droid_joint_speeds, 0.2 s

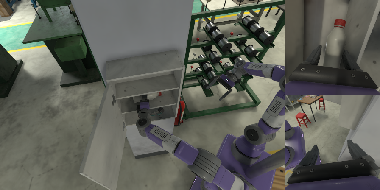R joints 35 -4 -5 115 39 79 46, 337 -269 1322, 32 78 -54, 95 -27 18, 94. L joints -7 32 -7 76 69 48 -8, 647 46 1408, 55 -80 -25, -17 18 -97, 69. Torso joints 394. Camera 279 473 2168, 41 -45 -79, -80 -59 -8

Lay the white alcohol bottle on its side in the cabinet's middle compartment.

[0.00, 0.01, 0.00, -0.01, 0.00, 0.00, 0.00, 0.00, 0.06, -0.14, 0.00, 0.18, 0.02, 0.04, -0.08, 0.27, 0.000]
